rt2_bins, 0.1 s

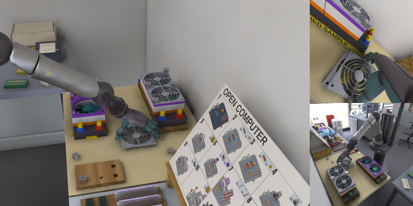R 642 -14 16, 1 0 -100, 98 -19 1, 96, tips 15 -24 116, 21 118 117, 4 118 118, -13 119 114, -28 114 95. Base. Camera 245 -1001 848, 36 76 -54, 91 -41 2

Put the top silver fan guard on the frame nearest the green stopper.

0 128 128 128 128 128 128 0 128 130 129 128 126 129 128 126 129 128 126 130 128 126 130 128 128 128
